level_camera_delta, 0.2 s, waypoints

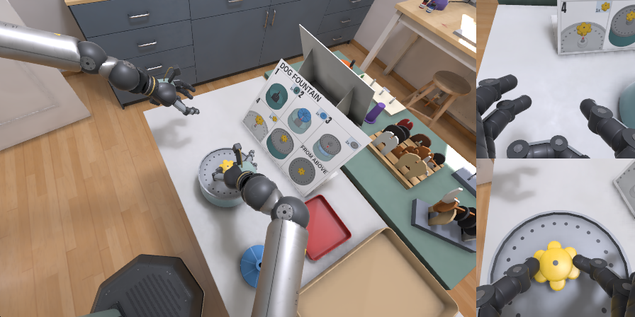R 21 608 324, -29 71 64, 92 1 40, 34, tips 0 -26 143, 23 90 139, 0 26 146, -23 90 139. L -115 570 554, 68 67 29, 39 0 -92, 53, tips 0 37 145, 23 -49 147, 0 -34 147, -23 22 97. Camera 1522, 7 86 51, 100 -9 0

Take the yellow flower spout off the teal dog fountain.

R501496499500500500485t500530487i500496503m500455475r500495503 L500500500500500500499t500500500i500500500m500500500r500500501
